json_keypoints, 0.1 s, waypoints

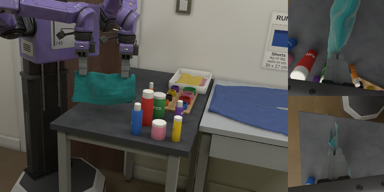R 381 -114 170, -1 0 -100, -72 70 0, 2. L 492 1 169, 0 0 -100, -73 69 0, 2. Base. Camera 1357 -815 517, -64 69 -34, 71 70 7
{"right": {"points": [382.3, -114.3, 289.9, 389.4, -121.9, 169.8, 373.6, -106.6, 169.9]}, "left": {"points": [492.7, 1.3, 288.7, 484.4, 8.5, 168.7, 500.4, -6.7, 168.7]}, "base": [0.0, 0.0, 0.000]}

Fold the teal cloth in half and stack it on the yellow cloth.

{"right": {"points": [384.8, -118.9, 300.4, 392.5, -125.4, 180.3, 375.6, -112.5, 180.4]}, "left": {"points": [480.4, 9.5, 299.0, 471.8, 15.2, 179.0, 487.9, 3.3, 178.9]}}
